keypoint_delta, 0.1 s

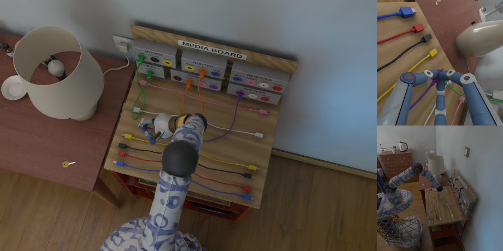R -166 1409 493, -76 63 19, -10 -39 92, 7, tips 0 -14 145, 5 3 142, -12 8 145. Base. Camera 2248, 0 94 33, 100 0 0

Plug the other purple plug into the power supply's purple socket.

R510459494499496513502501501t500507497i499499500m507489495 B500500500
